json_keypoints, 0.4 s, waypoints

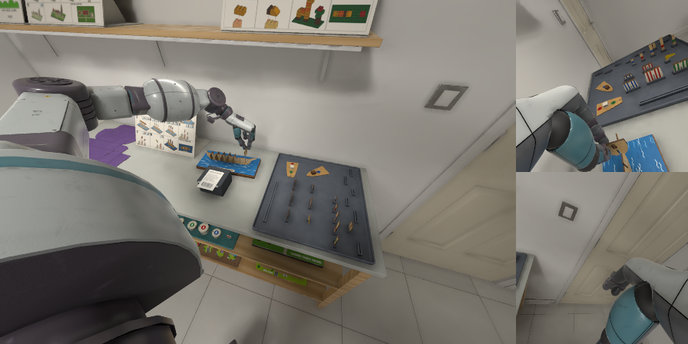R 648 -246 496, 0 0 -100, 100 0 0, 119, tips 21 -14 152, 30 130 154, 6 130 155. L 607 614 142, 5 -7 -100, -72 69 -8, 0, tips 21 -47 153, 25 -66 155, 9 -55 81. Base. Head 48 44. Camera 174 60 640, 49 53 -69, 74 -68 0
{"right": {"points": [647.9, -246.7, 616.3, 578.5, -246.4, 496.2, 717.5, -246.3, 496.3], "thumb": [21.3, -13.6, 151.9], "index": [30.0, 129.6, 153.6], "middle": [5.7, 130.3, 154.5]}, "left": {"points": [601.6, 622.4, 261.6, 600.0, 620.5, 141.2, 614.4, 606.8, 142.9], "thumb": [21.4, -46.9, 153.3], "index": [25.0, -65.6, 155.4], "middle": [9.0, -55.2, 80.6]}, "base": [0.0, 0.0, 0.000], "head": [0.829, 0.767]}

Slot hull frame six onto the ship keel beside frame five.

{"right": {"points": [648.1, -246.5, 616.2, 578.6, -246.3, 496.2, 717.6, -246.1, 496.2]}, "left": {"points": [587.9, 658.7, 238.5, 585.6, 657.5, 118.1, 600.1, 643.8, 119.6], "thumb": [21.5, -54.0, 151.3], "index": [26.0, -59.1, 153.4], "middle": [9.0, -55.2, 80.5]}, "base": [0.0, 0.2, 0.000]}
